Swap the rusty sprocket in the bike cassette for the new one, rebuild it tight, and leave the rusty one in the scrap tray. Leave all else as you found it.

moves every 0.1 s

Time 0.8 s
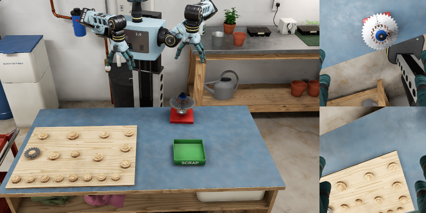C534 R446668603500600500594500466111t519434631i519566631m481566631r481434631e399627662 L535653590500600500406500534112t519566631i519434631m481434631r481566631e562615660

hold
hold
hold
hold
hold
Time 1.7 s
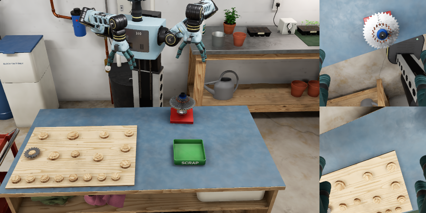C534 R448668602500600500595500467111t519434631i519566631m481566631r481434631e400626661 L537652591500600500405500533112t519566631i519434631m481434631r481566631e563613662

B500496523
B501494529
B501493534
B501493539
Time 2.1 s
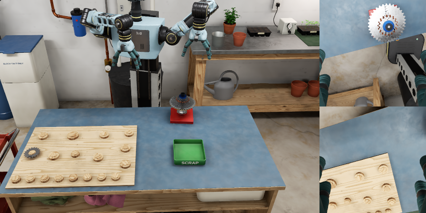C534 R455668601500600500597500476111t519434631i519566631m481566631r481434631e402626656 L545652598500600500403500524112t519566631i519434631m481434631r481566631e565613670

B501492544
B501491550
B501490554
B501490558
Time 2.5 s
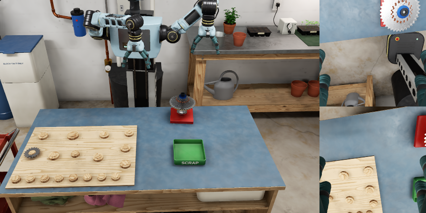C534 R469668601500600500600500490111t519434631i519566631m481566631r481434631e408626648 L558652612500600500400500510112t519566631i519434631m481434631r481566631e567613686

B501489562
B501488566
B502487570
B502487573
